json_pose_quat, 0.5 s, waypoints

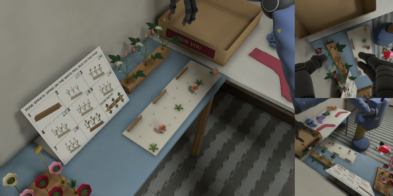R 169 -1133 276, 15 17 -97, -18 97 15, 93, tips 0 -63 176, 15 52 178, -15 53 178. Base. Camera 730 -60 1183, -22 -58 -78, -94 35 0
{"arm": {"position": [0.169, -1.133, 0.276], "rotation": [0.082, -0.083, 0.990, 0.080], "gripper": 0.093, "thumb": [0.000, -0.063, 0.176], "index": [0.015, 0.052, 0.178], "middle": [-0.015, 0.053, 0.178]}, "base": [0.000, 0.000, 0.000]}

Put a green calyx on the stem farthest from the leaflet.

{"arm": {"position": [0.159, -1.086, 0.245], "rotation": [0.063, -0.132, 0.986, 0.074], "gripper": 0.057, "thumb": [0.000, -0.043, 0.169], "index": [0.015, 0.035, 0.160], "middle": [-0.015, 0.036, 0.162]}}
